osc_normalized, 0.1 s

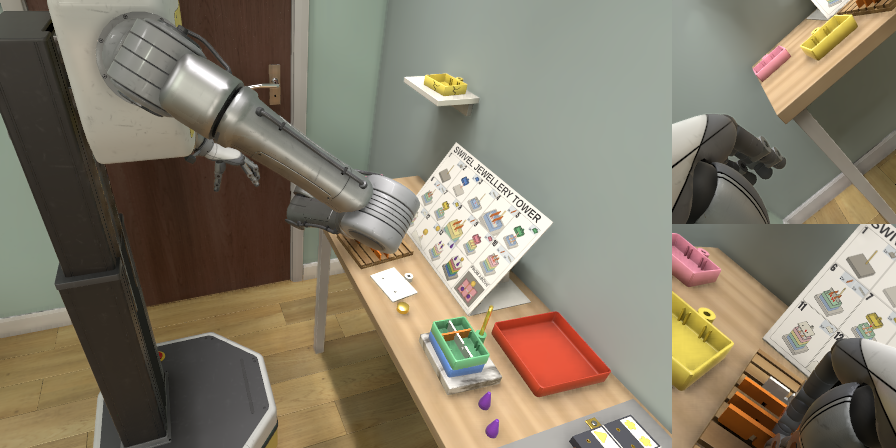R 512 -33 841, 14 1 -99, 98 11 14, 0, tips 18 46 133, 18 59 135, 7 47 74, -11 43 66. L 246 311 833, 13 5 -99, -99 5 -13, 104, tips 9 10 133, 25 -112 135, 7 -113 135, -11 -113 131. Base. Camera 101 -895 1550, 31 75 -58, 94 -33 6

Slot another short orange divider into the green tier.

[-0.006, -0.045, 0.091, 0.001, 0.001, -0.046, 1.00, 0.000, 0.000, 0.000, 0.000, 0.000, 0.000, 0.000, 0.001, -0.011, 0.000, 0.003, -0.006, 0.000, 0.000, 0.000, 0.000, 0.000, 0.000, -1.00, 0.000, 0.000, 0.000, 0.000, 0.000, 0.000, 0.000, 0.000, 0.000, 0.000, 0.000, 0.000, 0.000, 0.000, 0.000]
